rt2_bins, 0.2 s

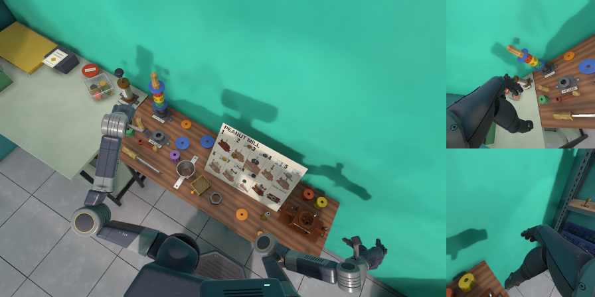R 472 -338 263, 58 10 -81, 42 -88 19, 96, tips 15 -12 123, 21 106 124, 4 106 125, -13 107 122, -28 104 102. L 386 673 315, -9 30 -95, -93 -36 -2, 68, tips 15 -5 125, 24 -88 126, 6 -88 125, -10 -40 67, -22 -39 60. Base. Camera 78 141 1245, 41 14 -90, 50 -86 9

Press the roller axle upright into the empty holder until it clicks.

0 128 128 128 128 128 128 0 128 128 128 128 128 128 128 128 128 128 128 128 128 128 128 120 143 98 143 134 105 74 128 128 128 128 128 128 128 128 128 128 128 128 128 128 128 128 128 128
